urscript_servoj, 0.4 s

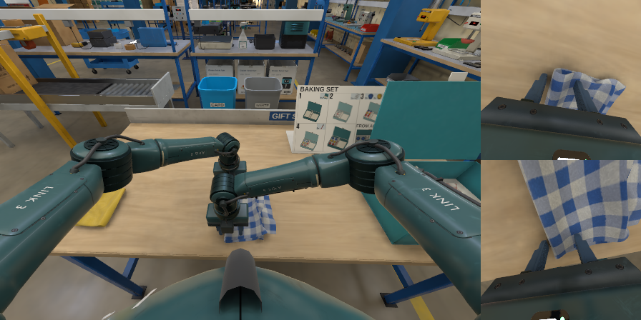R joints 77 7 -107 93 -105 74 -89, 370 30 16, 1 -4 -100, -2 -100 4, 51. L joints 77 8 -103 58 -92 68 -128, 539 29 15, 0 -6 -100, 0 -100 6, 52. Torso joints 424. Base. Head 0 43. Camera 112 0 557, 73 0 -68, 0 -100 0
servoj([1.3354, 0.1186, -1.8733, 1.6145, -1.8384, 1.2955, -1.5449]) # right
rq_move(137) # right
servoj([1.3395, 0.1392, -1.7970, 1.0183, -1.6014, 1.1878, -2.2331]) # left
rq_move(133) # left
set_torso([0.424])
set_base([0.000, 0.000, 0.0000])
set_head([0.0005, 0.7490])

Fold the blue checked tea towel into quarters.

servoj([1.3257, 0.1190, -1.8805, 1.6039, -1.8462, 1.2854, -1.5509]) # right
rq_move(149) # right
servoj([1.3295, 0.1306, -1.7996, 1.0044, -1.6049, 1.1793, -2.2364]) # left
rq_move(150) # left
set_base([0.000, 0.000, 0.0001])
set_head([0.0018, 0.7492])
